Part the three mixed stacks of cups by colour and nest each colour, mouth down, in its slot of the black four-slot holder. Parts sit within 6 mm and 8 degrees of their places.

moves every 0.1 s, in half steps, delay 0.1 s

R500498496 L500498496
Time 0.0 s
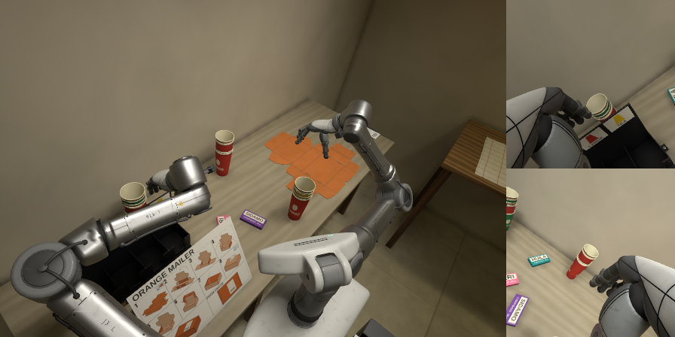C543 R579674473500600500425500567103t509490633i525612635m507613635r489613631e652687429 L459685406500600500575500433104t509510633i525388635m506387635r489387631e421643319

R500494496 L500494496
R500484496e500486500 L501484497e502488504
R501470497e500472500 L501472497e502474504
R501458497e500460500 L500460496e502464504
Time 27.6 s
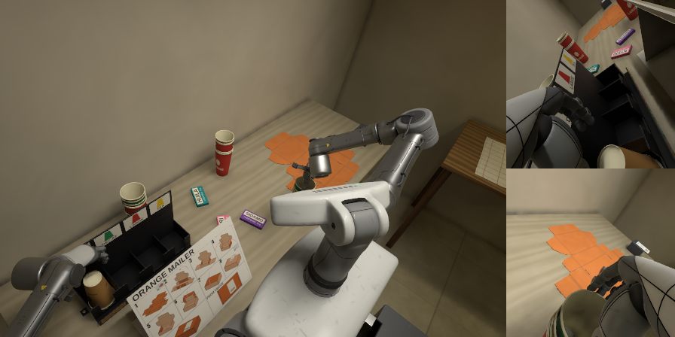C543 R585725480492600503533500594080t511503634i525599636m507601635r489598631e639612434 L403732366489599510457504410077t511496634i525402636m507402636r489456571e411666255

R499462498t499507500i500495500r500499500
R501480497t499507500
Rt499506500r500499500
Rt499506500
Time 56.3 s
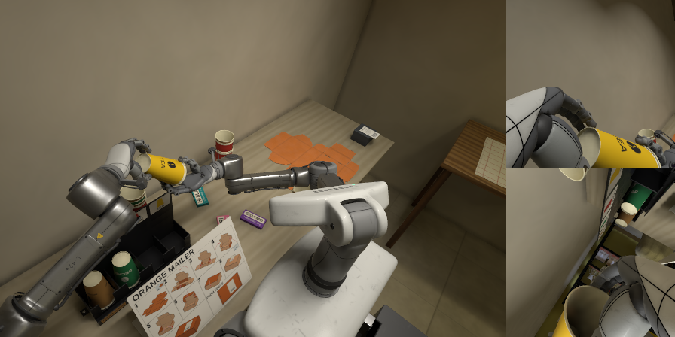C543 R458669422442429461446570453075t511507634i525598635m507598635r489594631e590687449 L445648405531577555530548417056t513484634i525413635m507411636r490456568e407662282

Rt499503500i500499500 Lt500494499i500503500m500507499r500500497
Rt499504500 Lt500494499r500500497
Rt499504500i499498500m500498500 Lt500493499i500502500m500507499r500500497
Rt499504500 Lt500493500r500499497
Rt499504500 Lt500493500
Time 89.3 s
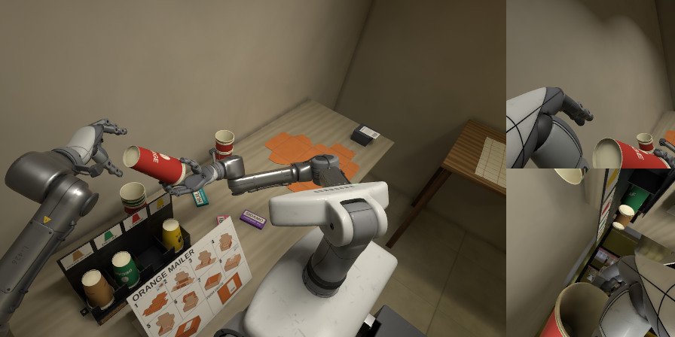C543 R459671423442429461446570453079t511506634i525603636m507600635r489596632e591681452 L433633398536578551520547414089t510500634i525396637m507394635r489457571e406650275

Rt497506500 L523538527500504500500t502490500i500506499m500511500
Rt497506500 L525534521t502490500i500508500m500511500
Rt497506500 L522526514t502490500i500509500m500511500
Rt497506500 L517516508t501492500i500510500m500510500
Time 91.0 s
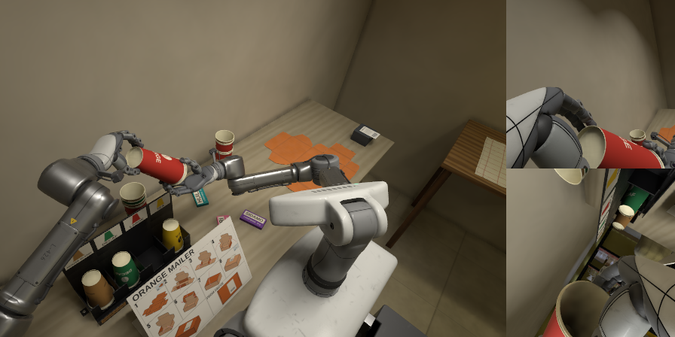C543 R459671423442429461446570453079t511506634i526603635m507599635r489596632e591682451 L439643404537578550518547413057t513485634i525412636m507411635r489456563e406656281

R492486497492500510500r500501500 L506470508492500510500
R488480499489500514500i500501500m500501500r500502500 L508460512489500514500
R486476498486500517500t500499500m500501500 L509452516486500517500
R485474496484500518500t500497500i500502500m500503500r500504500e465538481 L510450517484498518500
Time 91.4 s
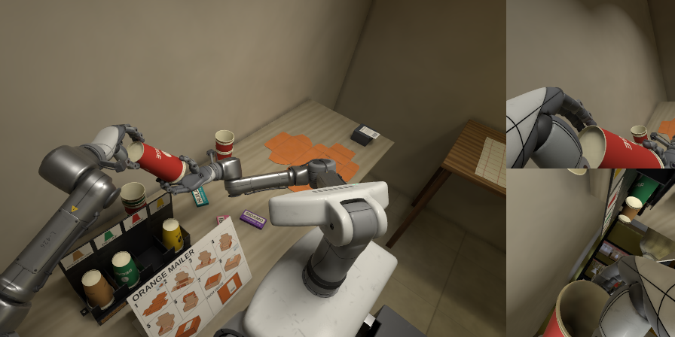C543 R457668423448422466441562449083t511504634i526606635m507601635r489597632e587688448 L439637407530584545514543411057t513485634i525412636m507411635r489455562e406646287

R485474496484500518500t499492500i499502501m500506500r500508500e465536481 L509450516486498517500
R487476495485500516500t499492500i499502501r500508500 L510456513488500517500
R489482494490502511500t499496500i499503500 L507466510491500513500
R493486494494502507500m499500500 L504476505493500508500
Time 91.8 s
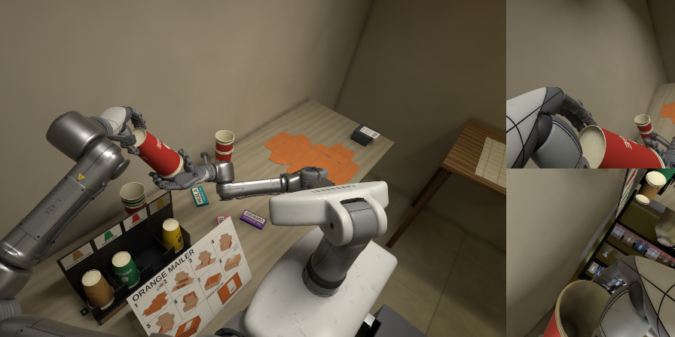C543 R454662423458413475434548442096t510496634i525610636m507606635r489605632e581695445 L441628410519591536510535407057t513485634i525412636m507411635r489455562e407633295

R498492496497500503500 L499482498497500503500
L495480494
L492472488
L489464485
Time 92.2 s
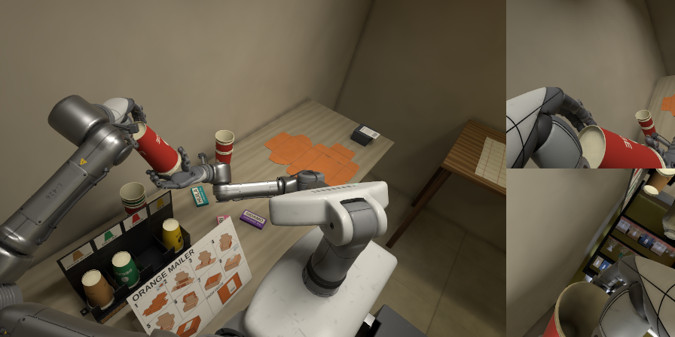C543 R453661423460411476433546442097t510496634i525611635m506606635r489606632e580696444 L440625410517593534509533406057t513485634i525412636m507411635r489455562e407630296

L489466485
Ri500499500 L492474488
Ri500498500 L497486493
Ri500498500
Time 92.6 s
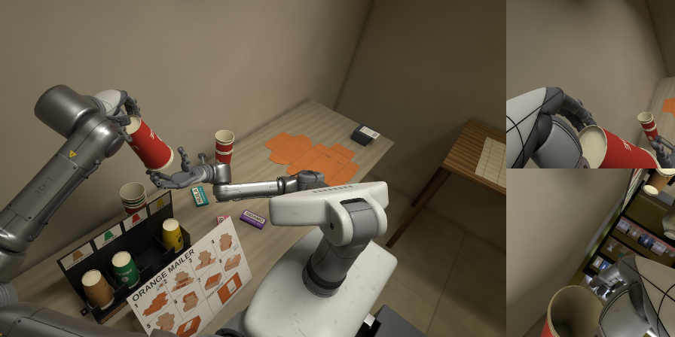C543 R453661423460411476433546442096t510496634i525610636m506606635r489606632e580696444 L438618408517592534509533406057t513485634i525412636m507411635r489455562e408627295

Ri500498500
Ri500497500
hold
Rt500498500i500502500m500503500r500503500
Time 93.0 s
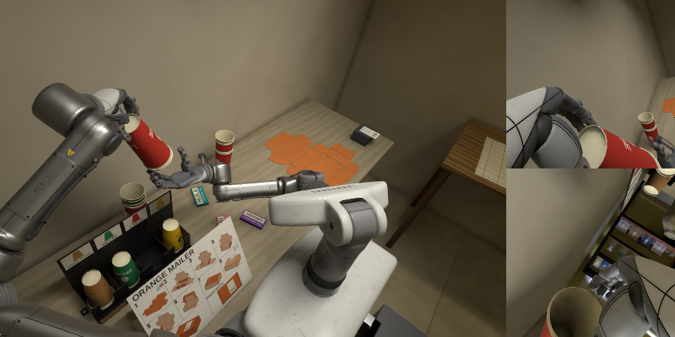C543 R453661423460411476433546442094t510496634i524606636m506606635r489606632e580696444 L437618408517592534509533406057t513485634i525412636m507411635r489455562e408627295

Rt499496500i500504500m500504500r500504500 L507498497
L509496496
L515496493
L516494493
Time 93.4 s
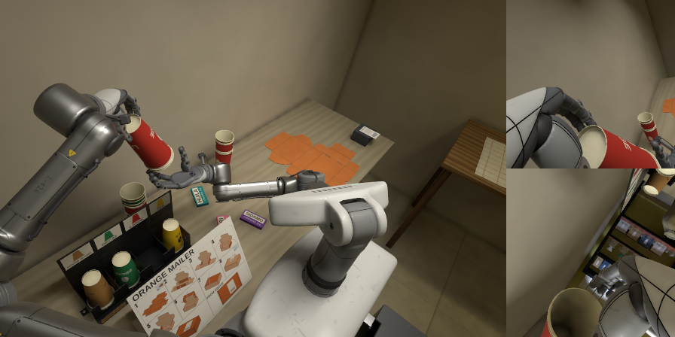C543 R453661423460411476433546442102t509492634i525610635m506610635r489610632e580696444 L438618408517592534509533406057t513485634i525412636m507411635r489455562e408626295

L518494492
L518494492
L515496493
L509498496
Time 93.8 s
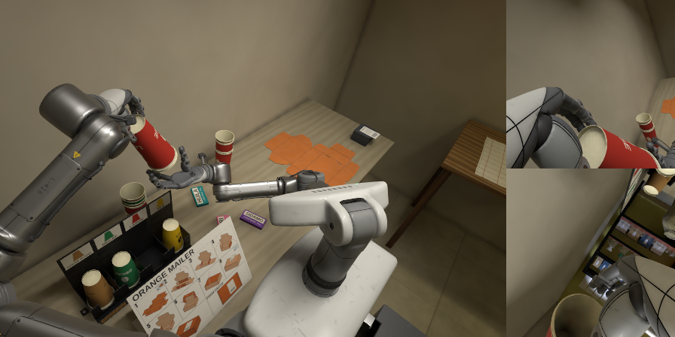C543 R453661423460411476433546442102t509492634i525610635m506610635r489610632e580696444 L442617407517592534509533406057t513485634i525412636m507411635r489455562e408626295

hold
L503498497
L503498497
hold
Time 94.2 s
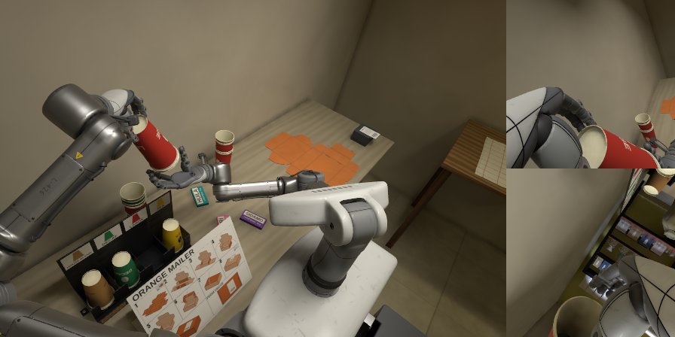C543 R453661423460411476433546442102t509492634i525610635m506610635r489610632e580696444 L442617407517592534509533406057t513485634i525412636m507411635r489455562e408626295

hold
hold
Rt500501500
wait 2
Rt501504500i500496500m500497500r500498499
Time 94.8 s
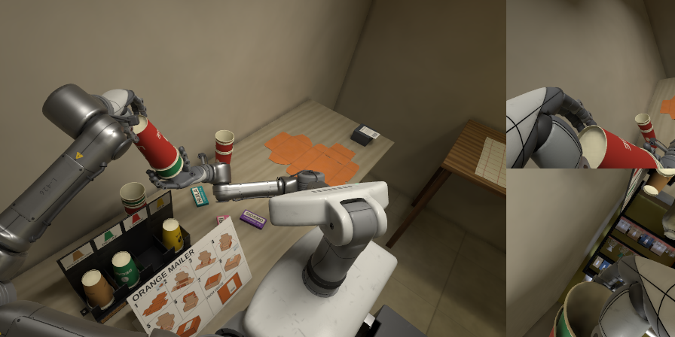C543 R453661423460411476433546442101t509492634i525610635m506610635r489610632e580696444 L443617407517592534509533406056t513485634i525413636m507412635r489455562e408626295

Rt501507500i500493500m500493500r500495499 Lt501492499i500502500m500506500r500499499
Rt501509500i500491500m500490500r500492500
Ri500490500m500490500r500491500
Rt500498500i500503500m500490500r500490500
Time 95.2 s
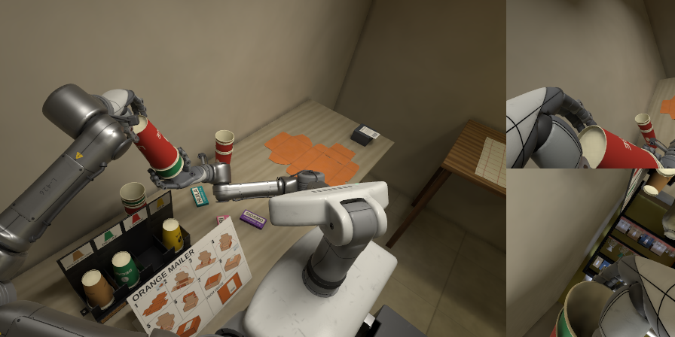C543 R453661423460411476433546442085t510500634i525602635m506601635r489603631e580696444 L443617407517592534509533406055t513484634i525413636m507412636r489454561e408626295

Rt500504501i501500500m500501500r500495500
Rt501511501i500497500
Rt501513501i500494501m500502500
Rt500508500m500499500
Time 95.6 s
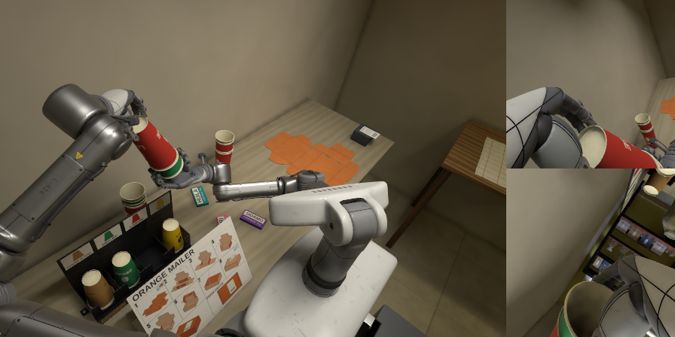C543 R453661423460411476433546442081t511504634i525602635m506600635r489596631e580696444 L443617407517592534509533406054t513483634i525413636m507413636r489454561e408626295

Rt499505500i499494501m500498500r500499500
R502500499t499504500 L500494496
R503504501t499504500 L498486492
R505512502t499504500 L494474487
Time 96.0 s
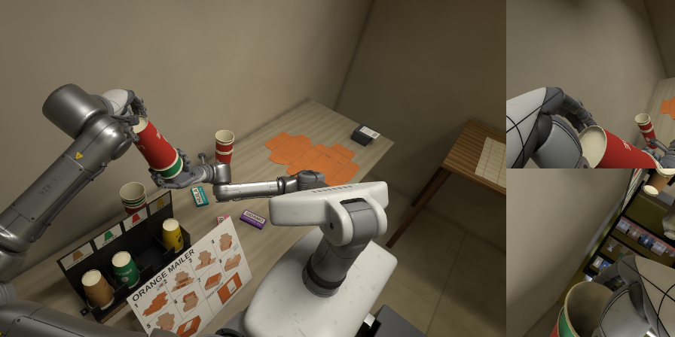C543 R453662424460411476433546442078t511505634i525600636m506599635r489595631e580696444 L442616406517592534509533406053t513483634i525413636m507413636r489454561e408625295

R508518503t499504500i500496500 L493460484t500493500i500503500m500507499
R509522505t499506500i500494500m500497500r500498500 L489450481
R510524507t499506500 L488446479t500493499
R510526507t499507500i500495500m500497500r500497500 L487448477t500492499
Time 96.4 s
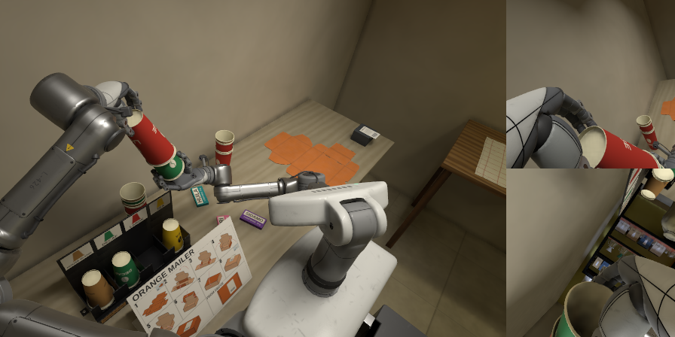C543 R455666425460411476433546442075t511507634i525598635m506598635r489594631e582697443 L440608403517592534509533406052t513483634i526415636m507414636r489454561e408620293

R508524507t499506500 L488450479
R507520506t498506500 L490458483
R506514504t498506500 L494470487
R504506500t498506500 L498482492t500493499
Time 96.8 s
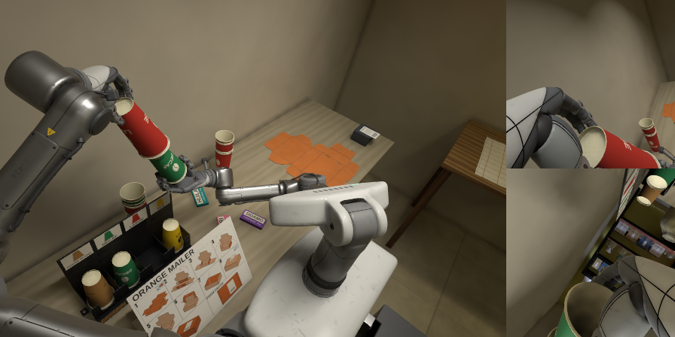C543 R456671427460411476433546442072t512508634i525596635m506597635r489592631e583699442 L437599400517592534509533406052t513482634i526415636m507414636r489454561e409615292

Rt498505500m500498500 Lt500493499
Rt498507500i500495501m500496500r500498500 Lt500493499
Rt498507500 L501498497t500493499
Rt498507500i500496500 Lt500493499
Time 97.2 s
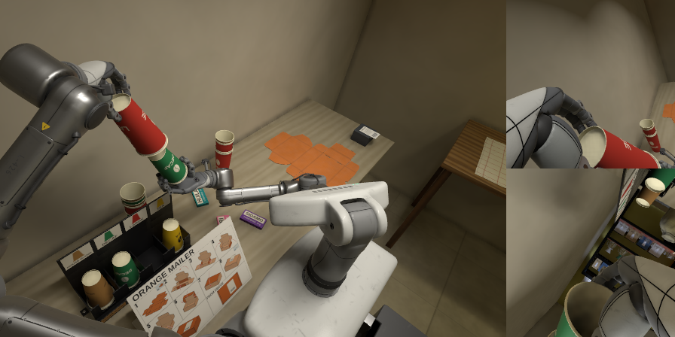C543 R456671427460411476433546442071t512508634i525595636m506596636r489592631e583699442 L437598400517592534509533406051t513482634i526415636m507414636r489454561e409615292

R507500497t498507500 Lt500493499
R515500495t497507500e508496503 Lt500493499
R530502493t497507499e522496501 Lt500494499
R549504491t497507499e539498498 Lt499494499
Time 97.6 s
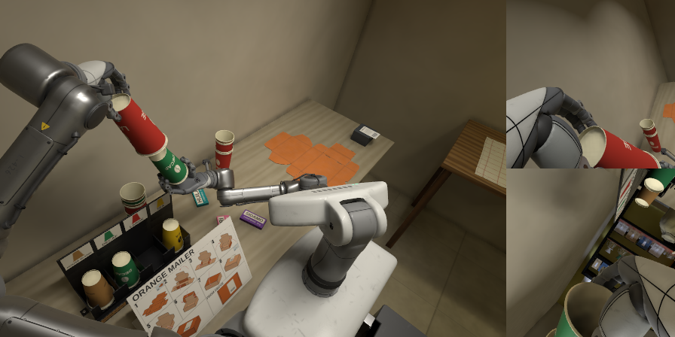C543 R458672427460411476433546442069t512509634i525594635m506595636r489591631e584698442 L437598400517592534509533406051t513482634i526415636m507414636r489454561e409615292

R561506490t497506499e551500496 L503506497t499494500
R566506490501500502500t496506500e555498495 L505520496499502503500t499494500
R556504492t497508500i500495500m500495499r500499500e546498494 L505544498496506506500t499493499
R539502493t496508500r500497500e529498496 L507572497494510507500t499493499
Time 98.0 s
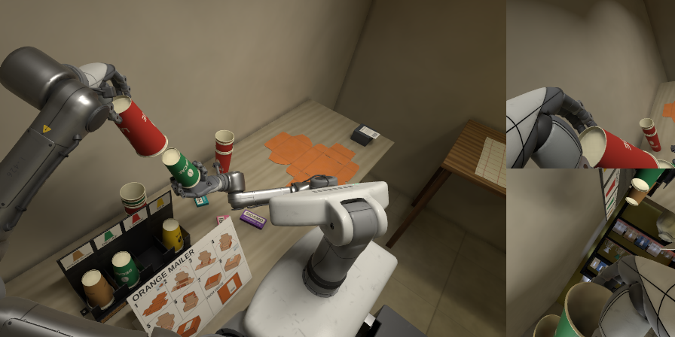C543 R469673425460411476433546442068t512510633i525594635m506595636r489591631e595698441 L437600400517593534508533406051t513482634i525415636m507415636r489454561e409616292

R522502495t496508499e514500498 L509600496491514509500t499493499
Rt496508499e502500499 L509618496490516511500t499494499
Rt496508499r500499500 L511628495491518513500t499494499
Rt496507500i500497500 L513630494491518513500t499494499
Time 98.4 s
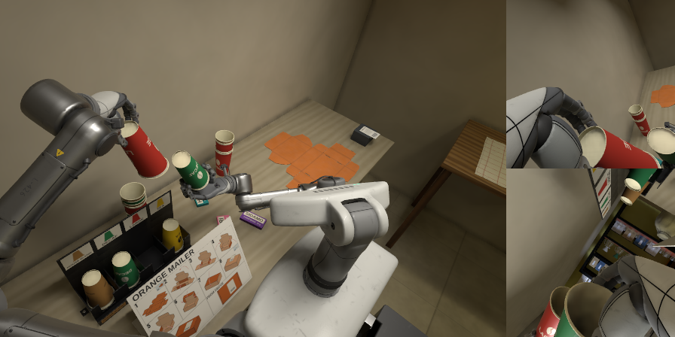C543 R474674424460411476433546442066t512510633i525592635m506593635r489589631e600698441 L439622399512596526496527404050t513482634i525415636m507415636r489454561e406629289

Rt497506500i500498500 L515630493489518514500t499494499e496556495
Rt497505500m501497500 L515628495488518512500t499494499
Rt497505500i500499500m501498500 L514630496490518511500t499494499
R501498497t497505500 L514630496491518513500t499494499
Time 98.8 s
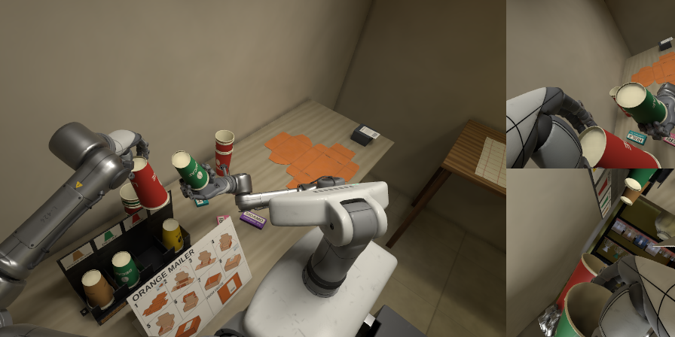C543 R474674424461411476432546442066t512510634i526592635m507593635r489589631e600698441 L441650398506598518481518404050t513482634i525415636m507415636r489454561e406641288

Rt498505500 L514630496489518514500t499494499
Rt497506499i499498500 L514628496489518514500t499494500
Rt497507499m500497500 L512628497491518513500t499494500
Rt497506499i500497500 L508626498492516510500t499492499i500502499m499506498
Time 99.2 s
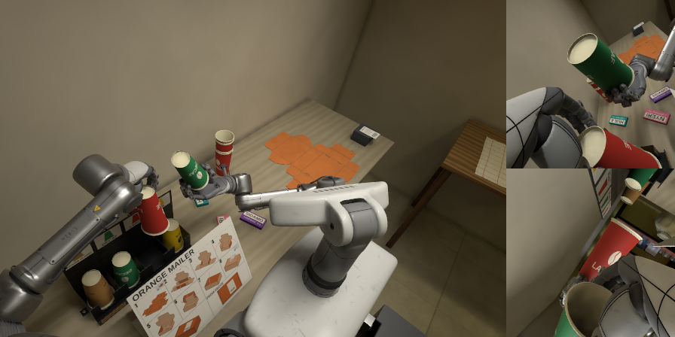C543 R474674424461411476433546442066t512511634i525592635m507593635r489589631e600698441 L443675398499599511468510406050t513482634i525415636m507415636r489454561e406651289

Rt497505500i500498500 L501622502493512510500t499492499i500503499
Rt497504500 L491616509494508507500t499492499
Rt498503500i500499500m499498500 L482604515497506503500t499492499i500502500m500506499
Rt498503500 L478588519t499492499
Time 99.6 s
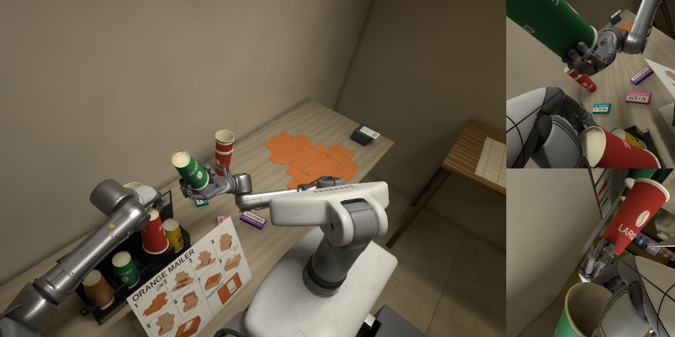C543 R474674424461411476432546442066t512511634i525592635m507593635r489589631e600698441 L443701399493600506459502409050t513482634i526416635m506416635r489454561e409664290

Rt498503500 L479566516501500502500t499492499
Rt498503500m500498500 L484544509t499492499
Rt498505500 L493522503t498492499
Rt497506500 Lt498492499
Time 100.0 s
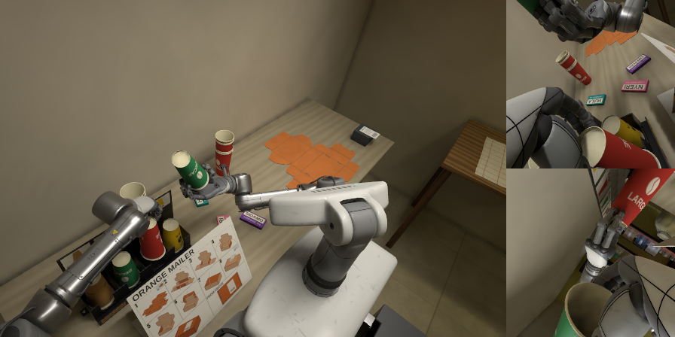C543 R474674424461411476433546442066t512510634i526592635m507593635r489589631e600698441 L439717402492600505458501409049t513482634i526416635m506416635r489454561e411672292

Rt497506500i500498501 L501500497t498492499
Rt497507500m500497500 Lt498492499
Rt497507499i499496500 Lt498492499
Rt497508499m500496499r500499500 L496500502t498492499
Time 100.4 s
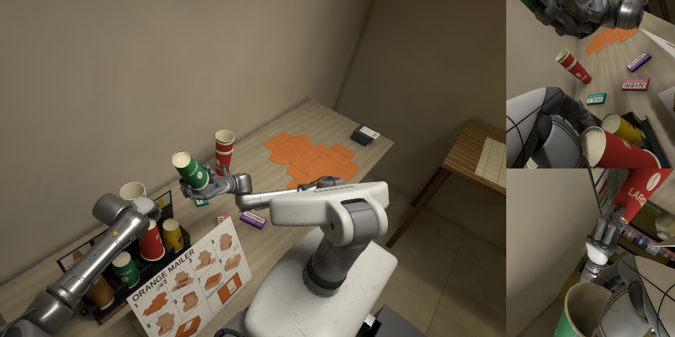C543 R474674424461411476432546442066t512511634i526593636m507593636r489589631e600698441 L438717403492600505458502409049t513482634i526416635m506416635r489454561e412672292

Rt496508499 L490504507501500502500t498492499
Rt496507500i500497500 L485510511t498492499
Rt497505500i500498500m500497500 L481520515501500502500t498492499
Rt498504500i500499500m500498500 L482538515t498492499
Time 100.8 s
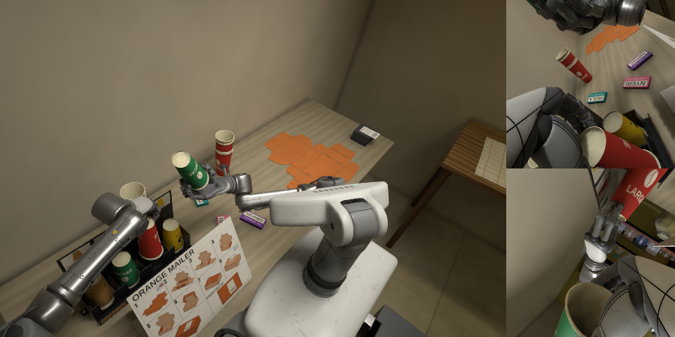C543 R474674424461411476432546442065t512511634i525592635m507593635r489588631e600698441 L436719405492599505458501409049t513482634i526416635m506416635r489454561e412673294

Rt498504500 L490558507503500501500t498492499
Rt498504500 L498570501t497492499e514534502
Rt498504500 L501576497501500502500t497492499
Rt497506499 L500568496t497492499
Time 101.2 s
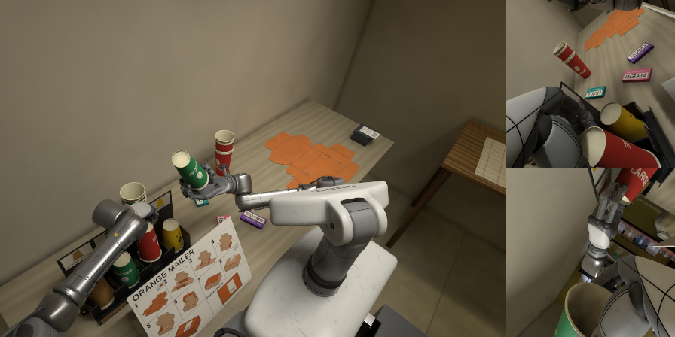C543 R474674424461411476433546442065t512511634i525592635m507593635r489588631e600698441 L434730407491599506458502409049t513481634i526416635m506416635r489454561e414678295

Rt497507499i500498500 L501554497t497492499m501505499
Rt497507499m500497500 L502536499t497492499
Rt497505500 L501522497t497492499
Rt498504500i500499500m500498500 L501510497t497492499
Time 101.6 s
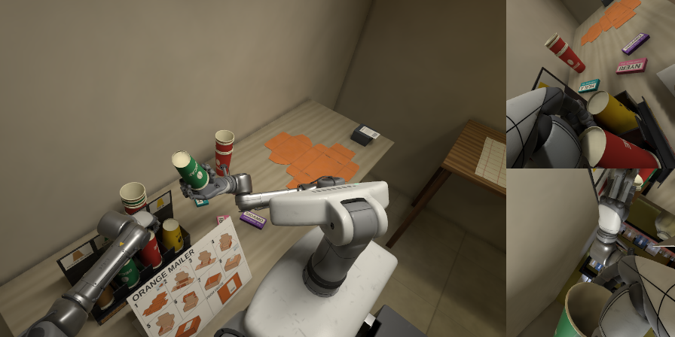C543 R474674424461411476432546442065t512511634i525592635m507593635r489588631e600698441 L434742407491599506458501409049t513481634i526416635m507416635r489454561e417684295

Rt498503500 Lt497492499
Rt499503500 Lt497492499
Rt499503500 Lt497492499i500501500
Rt498503500 L501500497t497493499
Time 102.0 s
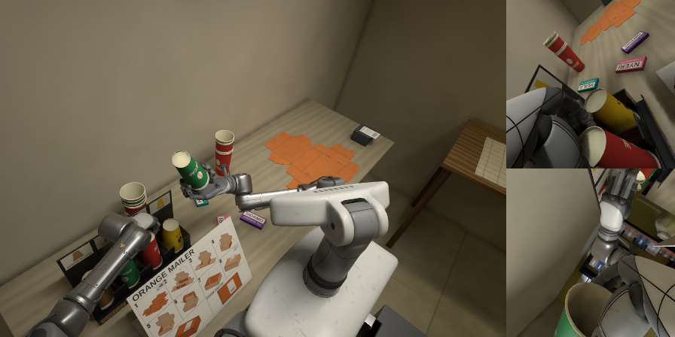C543 R474674424461411476432546442066t512510634i525592635m507593635r489588631e600698441 L434743407491599506458502409049t513481634i526416635m507416635r489454561e417685295

Rt498504500 Lt498496499m500503499
Rt498505500 L501502497t500499500i499500500m500501500
Rt497506500i500498500 Lt500501500i500499500m500499500
Rt497507499
Rt497507499m500497499 L501498497t500501500i500498500m500499500
Rt497506499i499497500 L501494497i500498500m500499500
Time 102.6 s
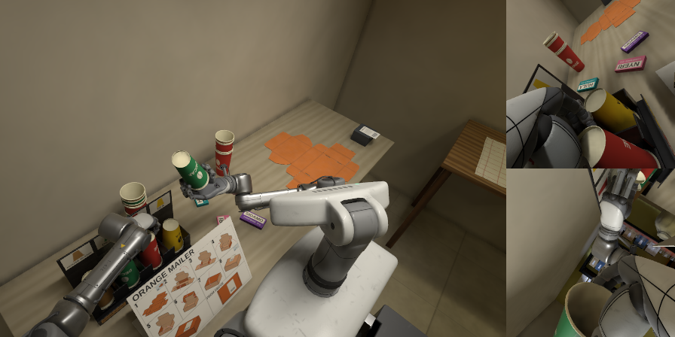C543 R474674424461411476432546442065t512511634i526592635m507593635r489588631e600698441 L434744407491599506458501409053t513484634i526415635m507414635r489454561e417685295

Rt497505500i499498500m500497500 L501480497t499505500i500495500m500495500
Rt498504500m500498500 L501460497t499508500i500492500m500492500r500502505
Rt498503500i500499500 L502442495t498510500i500490500m500490500r500502507
Rt499503500 L506428493t499508500r500502507
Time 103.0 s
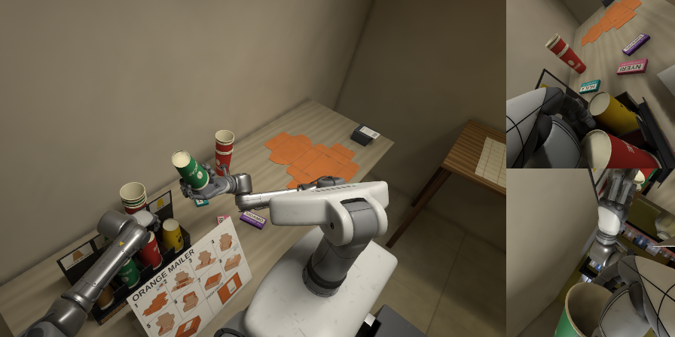C543 R474674424461411476432546442065t512511634i525592635m507593635r489588631e600698441 L434737407490599506458502409069t512491634i526406635m507406636r490456566e416681294

Rt499503500 L509430491r500501505
Rt498503500 L510444489m499499500
Rt498504500 L507462490
Rt498505500 L505482496
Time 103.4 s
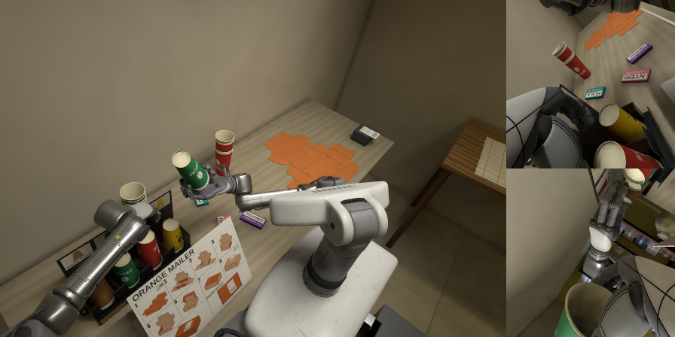C543 R474674424461411476432546442066t512510634i525592635m507593635r489588631e600698441 L436725405490599506458502409077t511496634i526403635m507403635r490457571e413676293

Rt498506500i500498500
Rt497506500
Rt497506500m500497500
Rt497506499 L504492494t499504500i500495500m500496500
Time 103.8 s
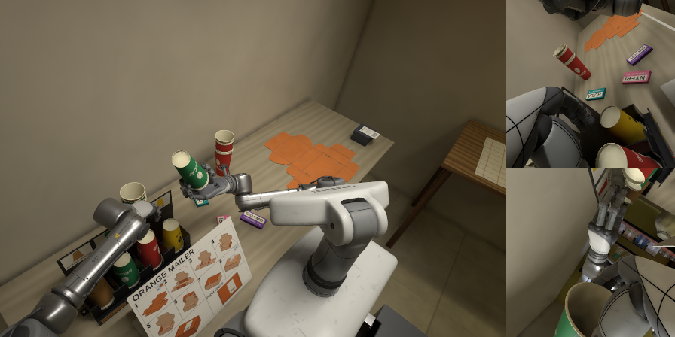C543 R474674424461411476432546442066t512511634i525592635m507593635r489588631e600698441 L436725405491599506458501409077t511496634i526403635m506403635r490457571e413676293

Rt497507499 L507482492t499507500i500492500m500492500
Rt497507499i500497500r500499500 L510460489502498499500t499509500i500491501m500490500
Rt497505500i500498500 L511436486503498497500t499509499i500490500m500490500
Rt498504500 L512410483505494491500t499507499m500493500
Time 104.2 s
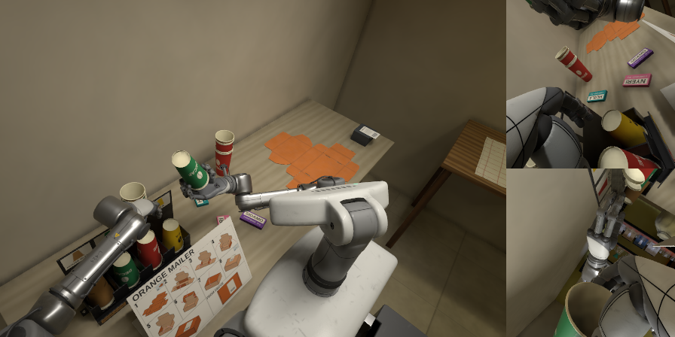C543 R474674424461411476432546442065t512511634i526592635m507593635r489588631e600698441 L437717404491599507459503409099t509506634i526391636m507391636r490457571e412673292

Rt498503500i500499500m500498500 L510392482509490485500i500497499
Rt499503500 L503380483512484479500
Rt499503500i499500500 L497376488517480475500
Rt499503500 L493378490518478472500
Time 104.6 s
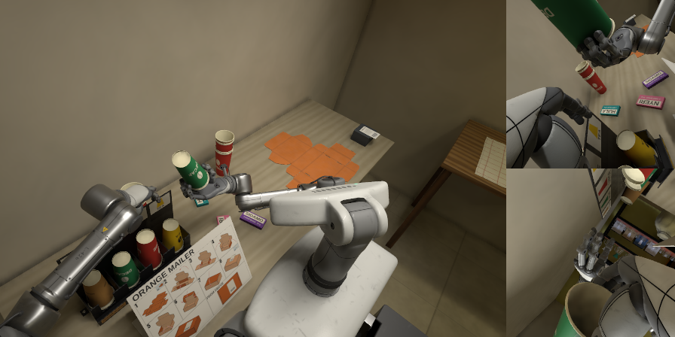C543 R474674424461411476432546442066t512510634i525592635m507593635r489588631e600698441 L439693401504599515470516406104t509510633i526388635m507388636r490457571e409665286

Rt499503500 L491378491519478469500e491470471
R497496497501500497500t498505500i500498501 L491376491519478469500e492470473
R489492494504502494500t498506500 L491376491520476471500e495476478
R474482492507502486500t497507500i500497500m500497500 L494378492520476471500e495480480
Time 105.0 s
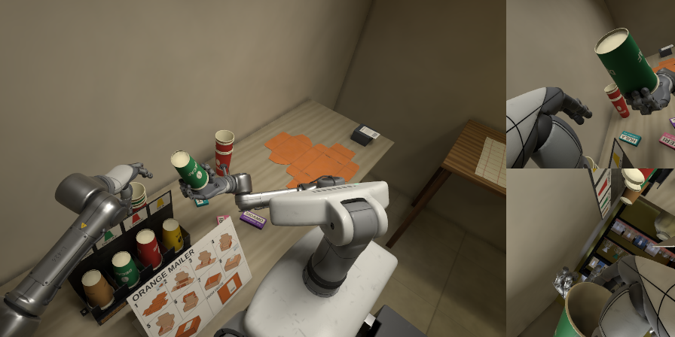C543 R473674424459412476433547442066t512510634i525593636m507593636r489588631e600697441 L438670400519594528488531406104t509510633i526388635m507388636r490457571e407660281

R457474487512504477500t497508500i500496500 L491378491520478471500e496480486
R445468486515506471500t497508499 L494386492520480471500
R442464485516506468500t497508499i500497500 L494400492517482475500
R449468486515504471500t496507499 L497422493513484481500
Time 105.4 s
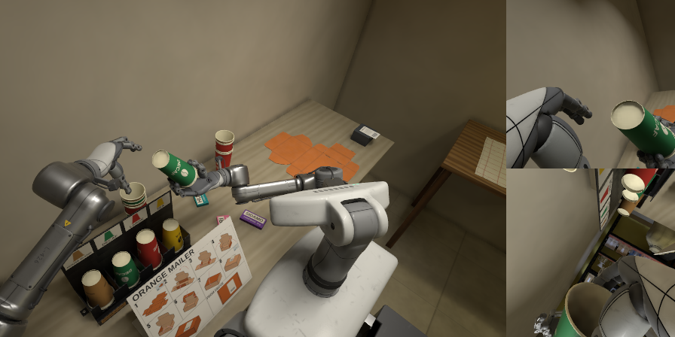C543 R463669422445422470440562449065t512511634i525592636m507593636r489588631e596691446 L437646400532584545511544411104t509510633i526388635m507388636r490457571e406656278

R465476490511502480500t497506500 L498446495509490487500
R481486493506502489500t497505500i500498500 L501470497506494493500
Rt498504500i500499500
Rt498503500m500498500
